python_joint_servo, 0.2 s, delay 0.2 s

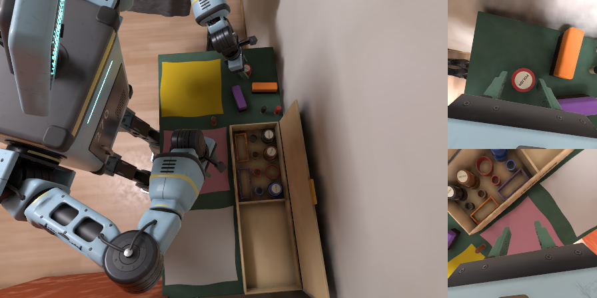R joints 117 20 -114 117 -103 71 -72, 406 -64 153, 25 -4 -97, -14 -99 0, 50. L joints 82 71 -100 117 42 -60 79, 431 384 38, 40 12 -91, 28 -96 0, 62. Torso joints 490. Base. Camera 491 -236 1039, -6 26 -96, 97 23 0
right.servo_j([2.045, 0.349, -1.998, 2.046, -1.798, 1.235, -1.261])
right.gripper.move(0.050)
left.servo_j([1.435, 1.243, -1.738, 2.044, 0.738, -1.042, 1.378])
left.gripper.move(0.062)
torso.move(0.490)
base.move(0.000, 0.000, 0.000)

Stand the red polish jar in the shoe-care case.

left.servo_j([1.433, 1.241, -1.738, 2.043, 0.735, -1.041, 1.381])
left.gripper.move(0.030)
